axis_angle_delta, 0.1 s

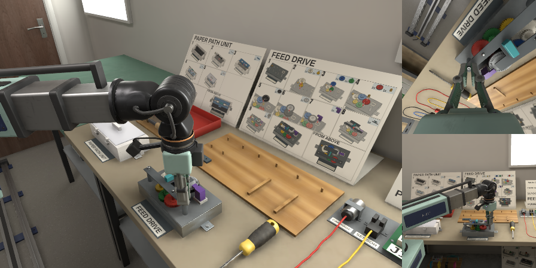R 458 -449 89, 0 0 -100, 70 71 0, 8. Base. Camera 203 -847 512, 54 68 -50, 77 -63 -4

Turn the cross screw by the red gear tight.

position: 0.1 0.0 -0.3; rotation: 0.00 0.00 -1.00 23.0; gripper: 0.0
base: 0.0 0.0 0.0
